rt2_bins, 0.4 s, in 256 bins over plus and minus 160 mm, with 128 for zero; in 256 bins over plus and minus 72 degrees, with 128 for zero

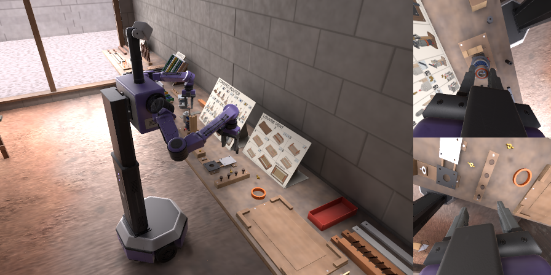R 331 -501 253, 0 0 -100, 42 -91 0, 64. L 429 106 222, -14 -19 -97, -81 59 0, 31. Base. Camera -500 -1548 1131, 46 71 -52, 84 -55 -1

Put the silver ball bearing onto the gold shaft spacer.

0 128 128 128 128 128 128 82 136 139 121 128 128 128 199 128 128 128
